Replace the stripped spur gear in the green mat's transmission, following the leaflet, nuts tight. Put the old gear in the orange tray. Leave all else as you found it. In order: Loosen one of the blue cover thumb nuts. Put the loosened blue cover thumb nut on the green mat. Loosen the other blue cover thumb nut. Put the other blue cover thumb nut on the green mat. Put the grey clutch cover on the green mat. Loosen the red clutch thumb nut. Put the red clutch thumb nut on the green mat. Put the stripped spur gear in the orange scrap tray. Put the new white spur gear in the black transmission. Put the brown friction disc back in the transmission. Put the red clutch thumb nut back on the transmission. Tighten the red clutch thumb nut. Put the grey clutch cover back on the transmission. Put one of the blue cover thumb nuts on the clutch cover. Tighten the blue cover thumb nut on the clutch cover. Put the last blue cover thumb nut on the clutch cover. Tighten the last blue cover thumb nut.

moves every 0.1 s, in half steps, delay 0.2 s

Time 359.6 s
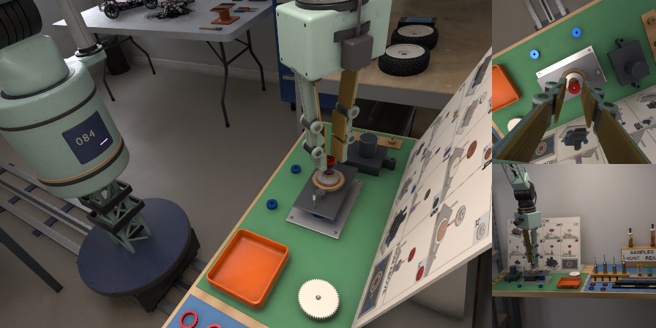C540 R522589355500600500593500536029e446424396

R501500502500580500500
R500500500500580500500
R500500500500580500500
R500500500500580500500
R500500500500580500500
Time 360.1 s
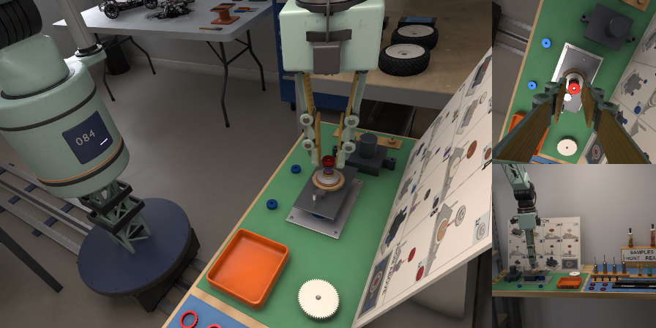C540 R522589355500600500593500464029e446424397

R500500500500580500500
R500500500500580500500
R500500500499580498500
R500500500499580498500
R500500500500580500500
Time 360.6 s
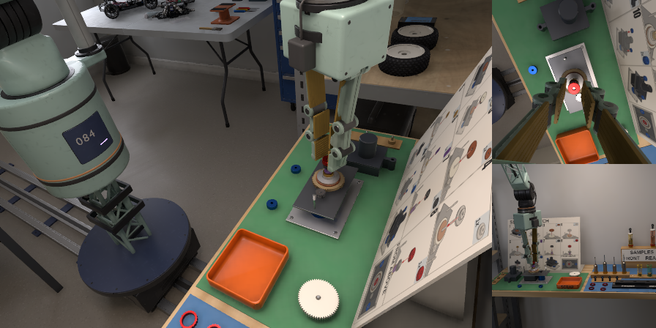C540 R522589355500600500546500411029e446424397

R500500500500574500500
R500500500500548500500
hold
hold
hold
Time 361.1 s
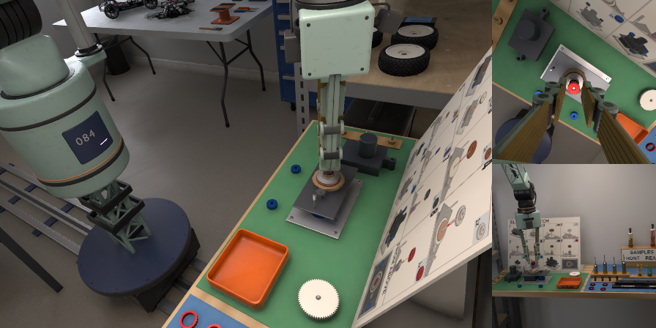C540 R521589355500600500489500401029e446424397

R500500500500496500484
R500500500500488500500
R500500500500462500500
R500500500500434500500
R500498500500418500500
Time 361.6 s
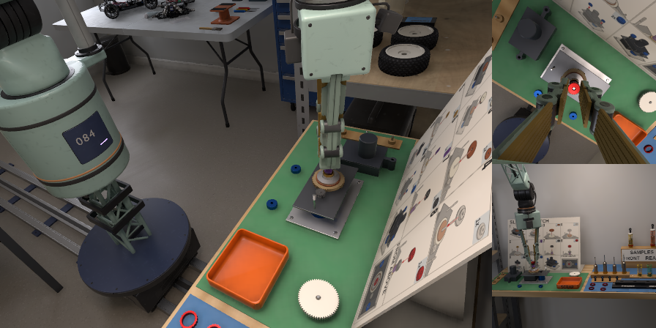C540 R522589355500600500496500400020e446424397

R500498500500414500492
R500500500500416500500
R500500500500416500500
R500498500500416500500
R500498500500416500500
